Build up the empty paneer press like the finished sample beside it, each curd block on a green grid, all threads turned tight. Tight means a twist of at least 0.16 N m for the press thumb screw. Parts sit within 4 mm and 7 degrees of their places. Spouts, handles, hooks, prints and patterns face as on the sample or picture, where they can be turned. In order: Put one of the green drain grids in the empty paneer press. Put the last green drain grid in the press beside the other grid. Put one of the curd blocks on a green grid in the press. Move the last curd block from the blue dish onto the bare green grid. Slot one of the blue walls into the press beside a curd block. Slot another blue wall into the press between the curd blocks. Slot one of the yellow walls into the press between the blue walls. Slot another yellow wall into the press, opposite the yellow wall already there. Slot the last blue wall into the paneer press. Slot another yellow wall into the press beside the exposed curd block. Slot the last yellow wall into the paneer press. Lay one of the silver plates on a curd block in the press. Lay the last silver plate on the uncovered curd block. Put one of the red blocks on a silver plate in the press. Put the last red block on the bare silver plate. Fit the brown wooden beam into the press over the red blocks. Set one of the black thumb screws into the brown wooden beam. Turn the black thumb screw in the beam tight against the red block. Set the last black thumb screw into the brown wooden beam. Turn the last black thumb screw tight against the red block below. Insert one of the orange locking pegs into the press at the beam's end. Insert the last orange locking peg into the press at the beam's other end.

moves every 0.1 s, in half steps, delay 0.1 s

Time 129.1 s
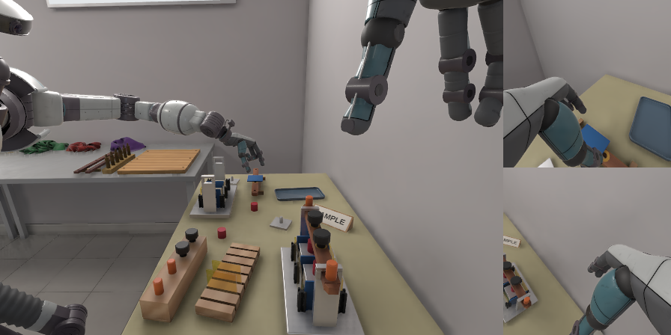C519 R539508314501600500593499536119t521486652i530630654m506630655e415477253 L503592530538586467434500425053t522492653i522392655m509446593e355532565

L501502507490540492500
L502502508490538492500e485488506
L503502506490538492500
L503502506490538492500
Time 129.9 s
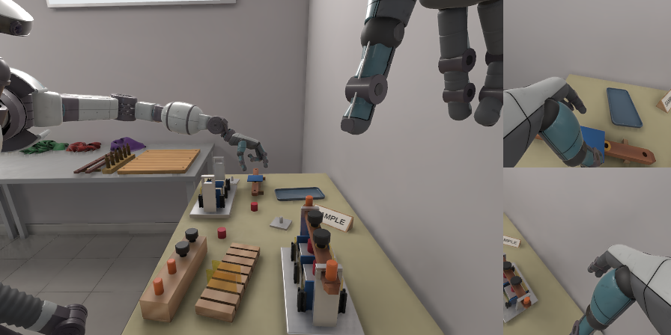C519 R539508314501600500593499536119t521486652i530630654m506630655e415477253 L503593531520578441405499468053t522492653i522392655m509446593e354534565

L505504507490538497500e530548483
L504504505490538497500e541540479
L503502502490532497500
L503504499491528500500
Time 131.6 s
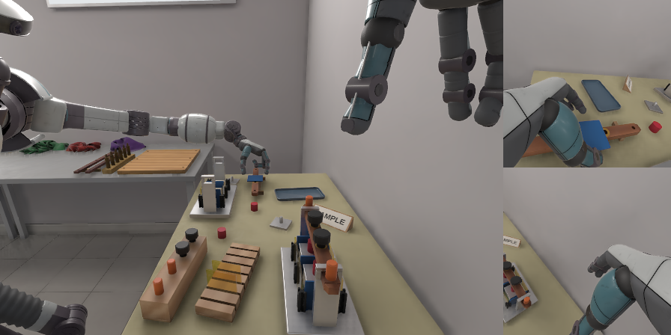C519 R539508314501600500593499536119t521486652i530630654m506630655e415477253 L503601532497571429400500505053t522492653i522392655m509446593e368550557

L500520500
L500512500
hold
hold
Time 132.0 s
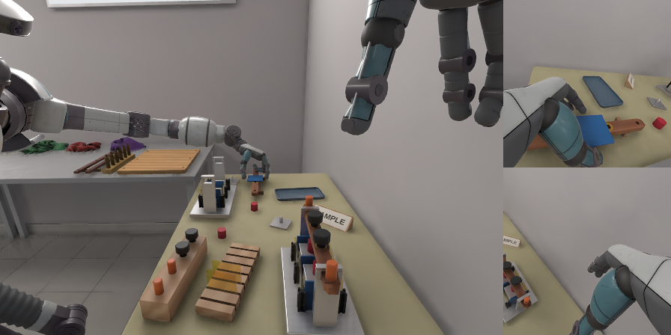C519 R539508314501600500593499536119t521486652i530630654m506630655e415477253 L503605532497571430400500504053t522492653i522392655m509446593e369551557

L500500500t500499500i500502500
Lt500495500i500505500
Lt500492500i500508500
Lt499490500i499505500
Lt499496500i499505500
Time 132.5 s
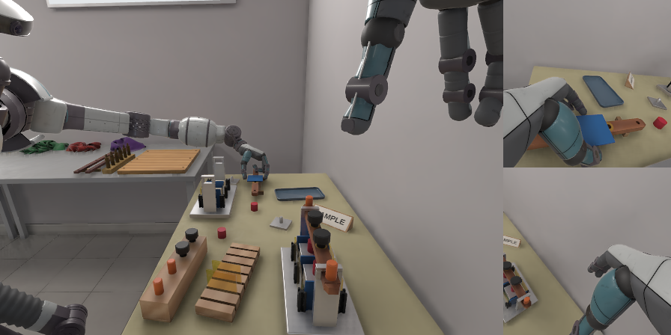C519 R539508314501600500593499536119t521486652i530630654m506630655e415477253 L503605532497571430400500505044t522486653i522398655m509446593e369551557

Lt500502500i499500500
Lt501500500i501504500m500500499
Lt500498500m500500496
hold
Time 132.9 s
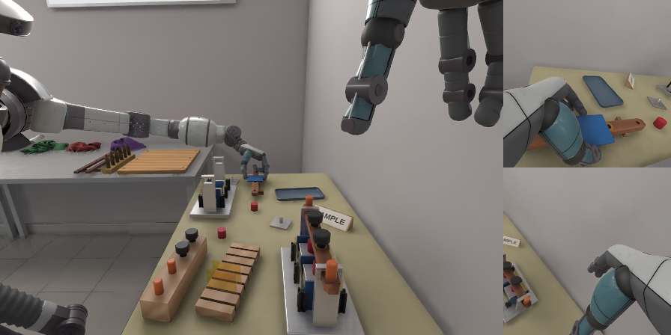C519 R539508314501600500593499536119t521486652i530630654m506630655e415477253 L503605532497571430400500505043t522486654i521400655m509446592e369551557

Lt500496500i500503500m500500496
Lm500500497
Lm500500497
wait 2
Lt501492499i501508499
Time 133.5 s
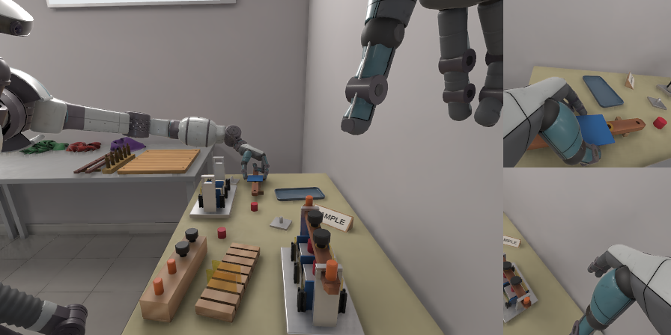C519 R539508314501600500593499536119t521486652i530630654m506630655e415477253 L503605532497571430400500505041t522485654i521401655m509445586e369551557

Lt501485498i501514498m500500498
Lt501480498i502519498m500500497
Lt501481498m500500496
Lt501480497i502520497m500500496
hold
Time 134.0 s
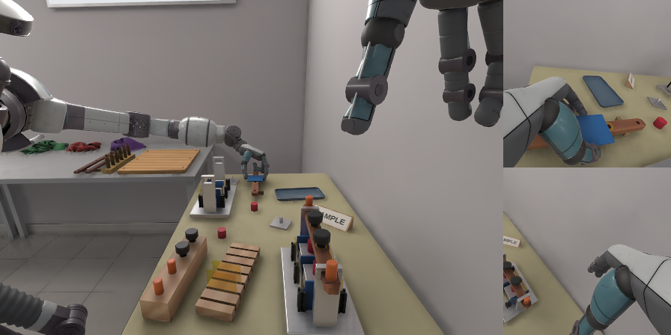C519 R539508314501600500593499536119t521486652i530630654m506630655e415477253 L503605532497571430400500505039t522483653i521402655m509445583e369551557

Lm500499498
hold
hold
L500486500
L499472497
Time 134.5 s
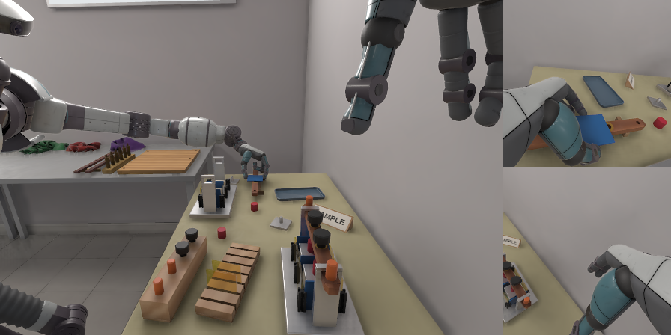C519 R539508314501600500593499536119t521486652i530630654m506630655e415477253 L503605532497571430400500505040t522484653i521402654m509444580e369551557

L500454488503500499500
L497448473509502500500
L495454447519504499500
L493472423526504498500e491450516
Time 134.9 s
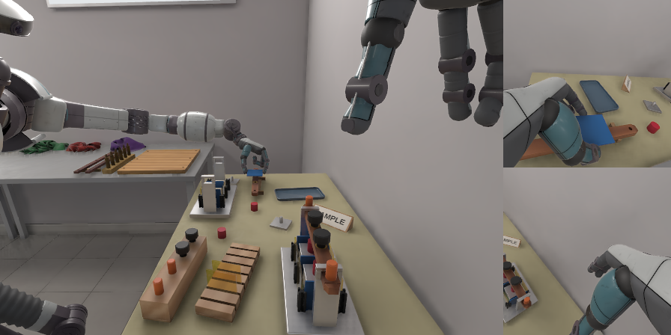C519 R539508314501600500593499536119t521486652i530630654m506630655e415477253 L503595527496575434400500506040t522484653i521402654m509444579e367545559

L492486407529504498500
L492490407531504497500
L493492405531506497500
L492492404531506497500e522448498
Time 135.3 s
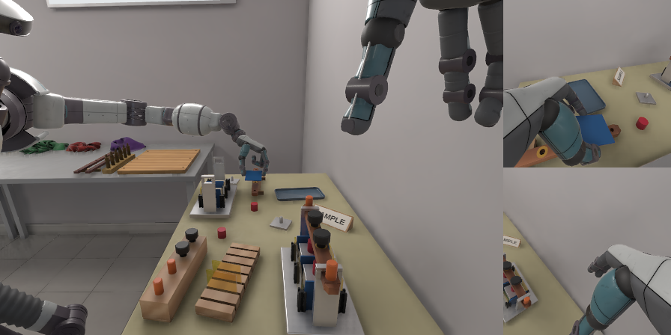C519 R539508314501600500593499536119t521486652i530630654m506630655e415477253 L501594509496587452400500509040t522484653i521402654m509444579e367536561

L493492402531506497500e529446493
L492492404532504495500e533448491
L492492404532504495500e544456483
L492494404531504497500e548462479
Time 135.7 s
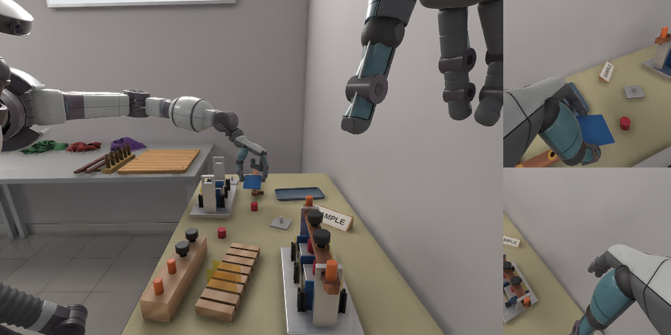C519 R539508314501600500593500536119t521486652i530630654m506630655e415477254 L500593491497596472401500512040t522484653i521402654m509444579e374526559

L493492405532506495500e554466473
L492496404532506495500e559472469
L492494404532506495500e564476463
L490496403531504497500e571478455
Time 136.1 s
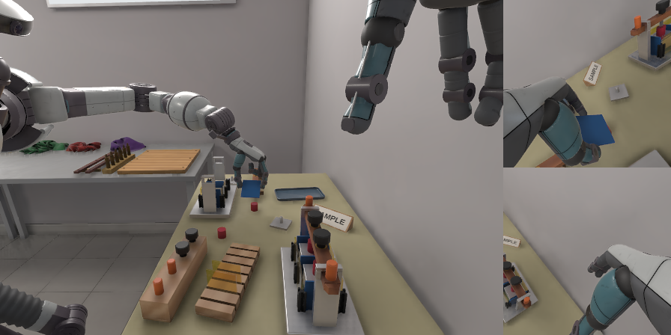C519 R539508314501600500593500536119t521486652i530630654m506630655e415477254 L499592472499600494401500515040t522484653i521402654m509444579e385520553

L493492402531504494500e575476448
L491496401531504494500e579476441
L490498403532506495500e581476433
L492496404533506493500e584476423
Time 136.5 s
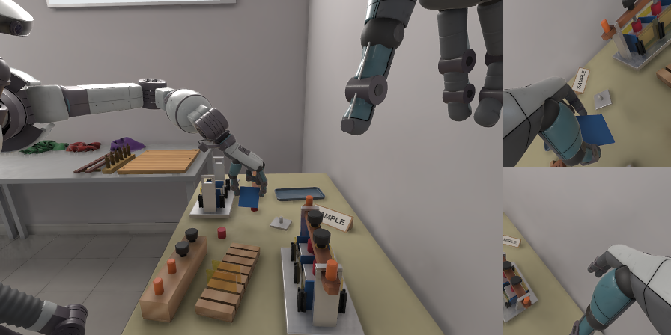C519 R539508314501600500593500536119t521486652i530630654m506630655e415477254 L497591454503599516402500518040t522484653i521402654m509444579e401515541

L491496401533506493500e584474414
L490500403531504494500e585478405
L492494404532504492500e581476399
L489500405532504492500e578476388
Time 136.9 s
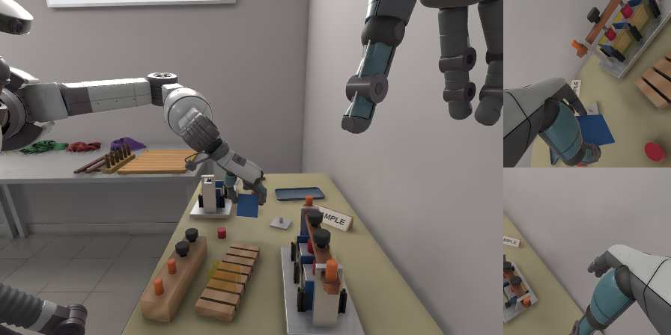C519 R539508314501600500593499536119t521486652i530630654m506630655e415476253 L496590438508594534402501521040t522484653i521402654m509444579e414511528

L490496403532506492500e573474381
L492494404532506492500e567476375
L488504406531504494500e560486376
L492498407530504491500
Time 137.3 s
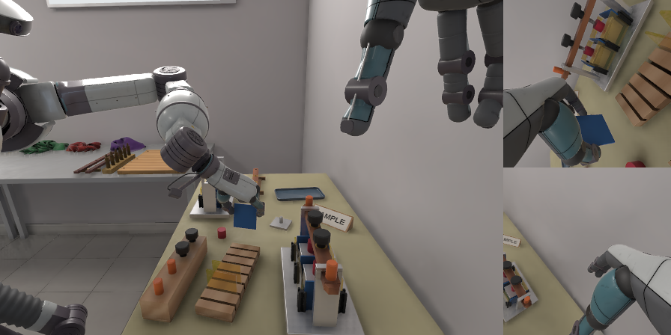C519 R539508314500600500593500536119t521486652i530630654m506630655e415477254 L494590419514584553403500525040t522484653i521402654m509444579e429507505

L490508415527504492500e543508386
L491514426524504493500e533540408
L496522454516502495500e519568453
L498526478e508572486
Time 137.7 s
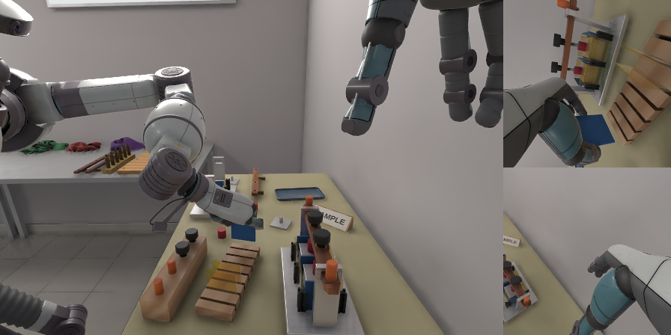C519 R539508313501600500593499536119t521486652i530630654m506630655e415477254 L493591404519572567404500527040t522484653i521402654m509444579e438509483

L499522497e501548503
Le500516500
hold
hold
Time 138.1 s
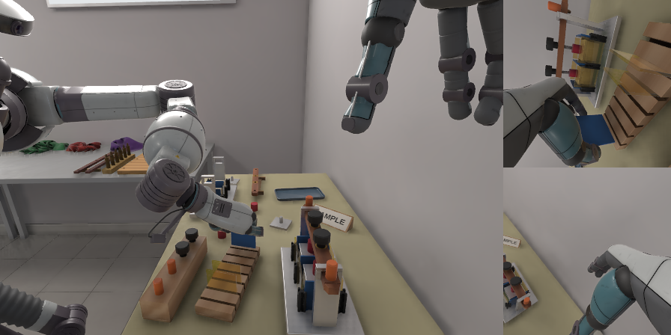C519 R539508314501600500593499537119t521486652i530630654m506630655e415477254 L493594402519571568404500527040t522484653i521402654m509444579e439519480

hold
L502502501
L501506503500502500500e498518508
L499510502499502502500e497530510
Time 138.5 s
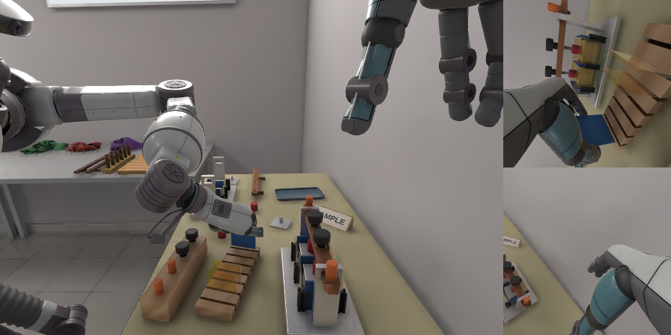C519 R539508314501600500593499536119t521486652i530630654m506630655e415477253 L493594402519571568404500527040t522484653i521402654m509444579e439519480

L497512501e496536511
L500512500e497534505
L500512500e497534505
L501510498e497532505
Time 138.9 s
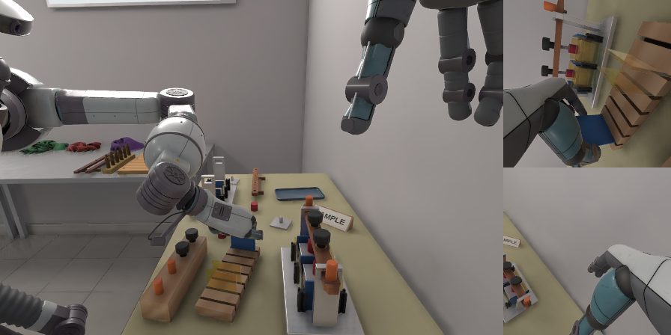C519 R539508314501600500593499536119t521486652i530630654m506630655e415477253 L493597402519571567404499528040t522484653i521402654m509444579e438527483

L500510500
L500510500
L500510500
L500510500
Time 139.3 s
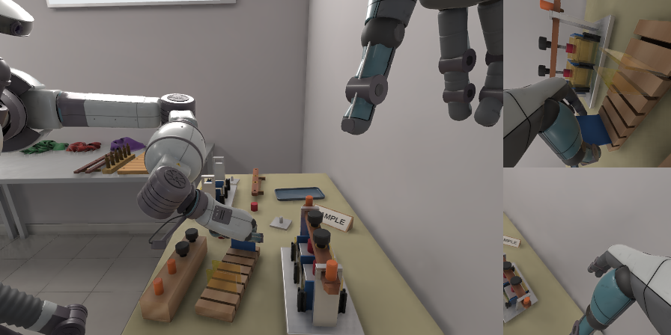C519 R539508314501600500593499536119t521486652i530630654m506630655e415477253 L493599402519571567404500528040t522484653i521402654m509444579e438530483

L500512500e497516505
L500510500t501485499i502515499m500500499e495526504
L500508500t500495500i501505500
L500504500t500501500i500499500m500500501
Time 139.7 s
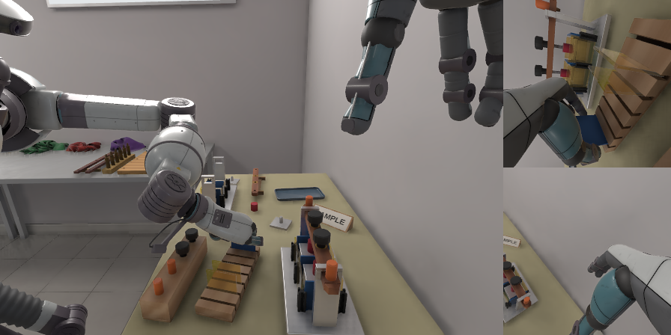C519 R539508314501600500593499536119t521486652i530630654m506630655e415477253 L493601402519571568404499528041t522484653i521402655m509444579e437534483

Lm500500501
Li500499500
Lt500501500
Lt500503500i500498500
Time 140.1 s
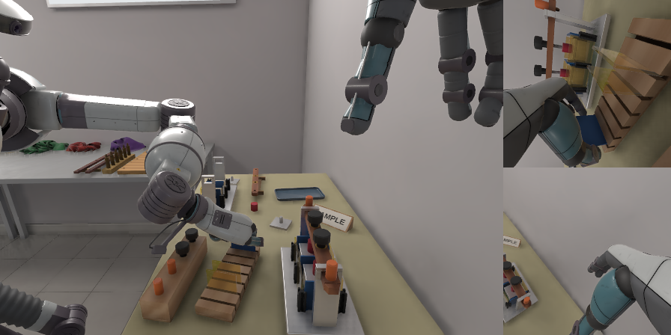C519 R539508314501600500593499536119t521486652i530630654m506630655e415477253 L493601402519571568404500528043t521486653i521400655m509444580e437534483

Lt500507500i500493500m500501504
Lt500505500m500500507
Lt500502500m500500507
Li500499500m500500507
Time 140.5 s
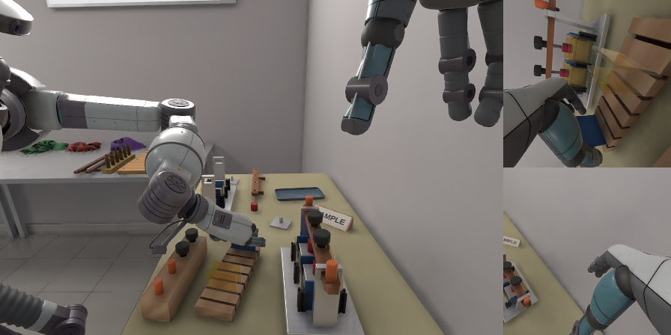C519 R539508314501600500593499536119t521486652i530630654m506630655e415477253 L493601402519571568404500528052t521491653i521394655m509445585e437534483

L500490500498500499500m500501506
L500476500497500501500
L501460503492500502500t500501500i500499500m500500502
L501452503484500505500m500500501
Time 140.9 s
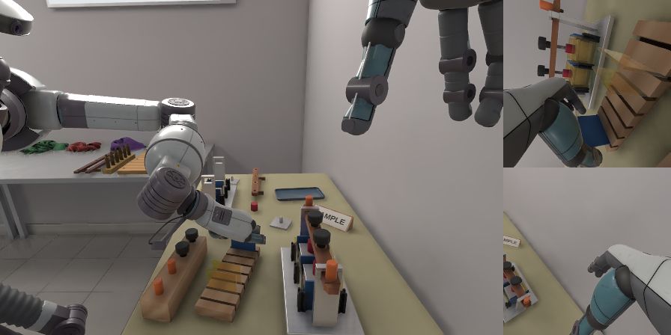C519 R539508314501600500593499536119t521486652i530630654m506630655e415477253 L493597402519573566404500528051t521491653i521393655m509446592e437533485

L501452507476500507500e486490545
L501456507473500508500t500501500i501499500
L502462508470498509500
L502468505469500510500
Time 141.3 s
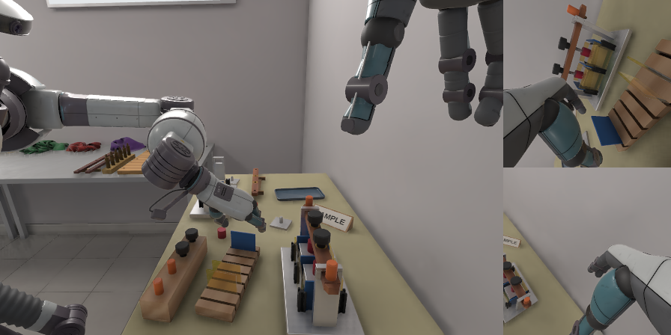C519 R539508314501600500593499537119t521486652i530630654m506630655e415477253 L493588403515584551404500528053t521492653i522392655m509446592e434532494

L502470508469500510500
L504472509470500509500
L502480508473498508500
L502490505476500507500e481518535
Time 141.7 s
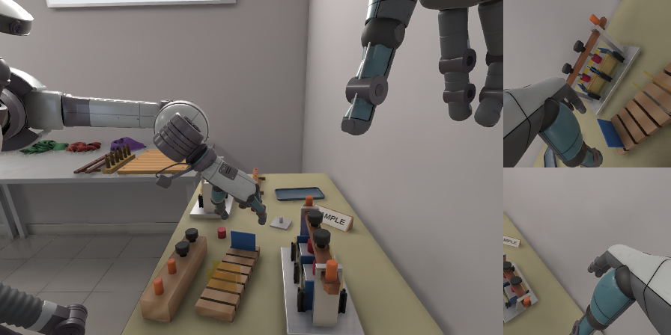C519 R539508314501600500593499536119t521486652i530630654m506630655e415477253 L493583403510594533404500528053t521492653i522392655m509446592e429536503

L501504503481500505500e483516530
L501514503486500504500
L500516500
L500508500
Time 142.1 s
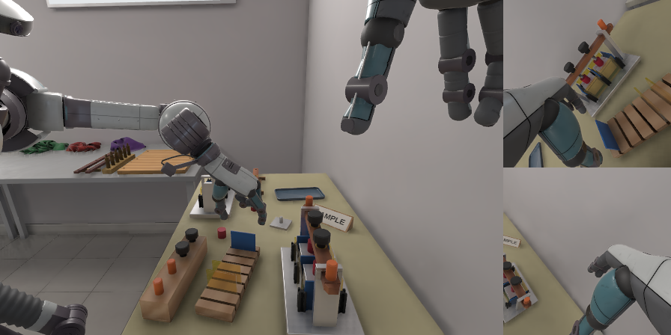C519 R539508314501600500593499536119t521486652i530630654m506630655e415477253 L493585404507597523404500528053t521492653i522392655m509446592e426539508

hold
hold
L500512500
L500526500
L500540500
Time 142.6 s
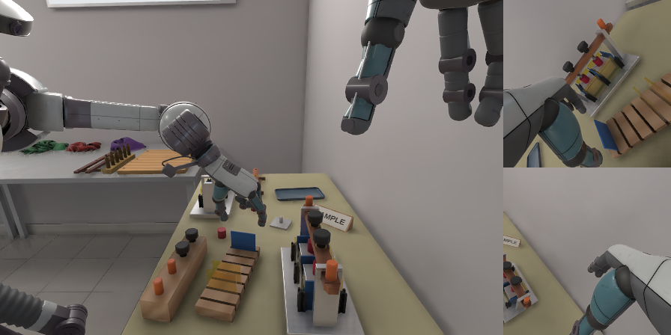C519 R539508314501600500593499536119t521486652i530630654m506630655e415477253 L493587403507597523404500528053t521492653i522392655m509446592e426541507

L502542501503500499500
L500540500
L499530497t500498500i500502500
L500518500t500495500i500505500
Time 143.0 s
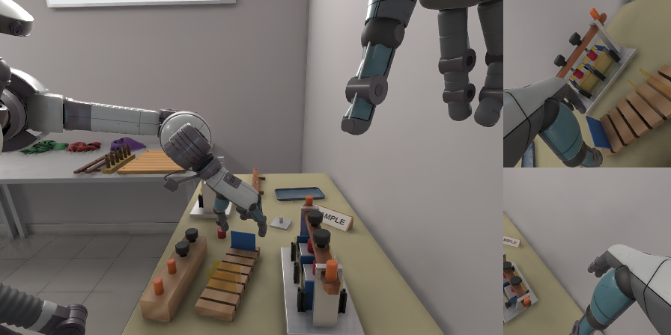C519 R539508314501600500593499536119t521486652i530630654m506630655e415477253 L493594404507597525404500527053t521492653i522392655m509446592e426544507

L500508500t500495500
L500504500t500495500i500505500
Lt500495500i500505500
L500502500i500505500
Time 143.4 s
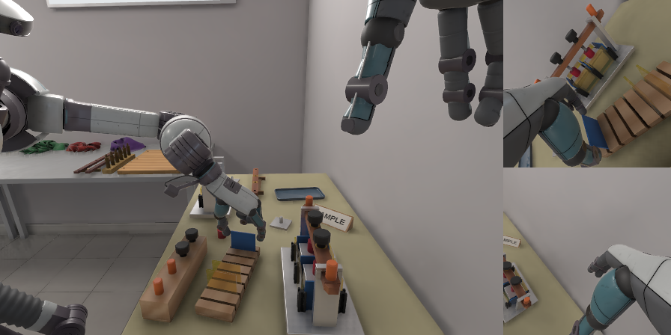C519 R539508314501600500593499536119t521486652i530630654m506630655e415477253 L493596404507597525404500528044t521486653i522398655m509446592e425546507

Lt500496500i500505500
Lt500497500i500503500
Lt501490499i501510499m500500497
Lt501482498i502517498m500501496
L500494500t501481498i502518498m500500496e502490501
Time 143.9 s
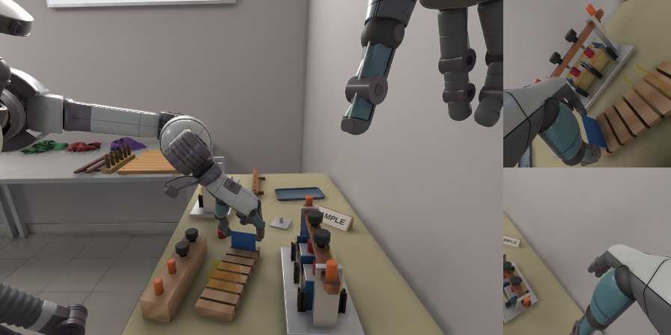C519 R539508314501600500593499536119t521486652i530630654m506630655e415477253 L493597404507597525404500528040t521484653i522401654m509446591e425546507

L500482500t501480498i502520498m500500496e503484502
L500466500m500500496e504478500
L500454500m500500496e504476500
L500438500i502520497m500500496e506466501
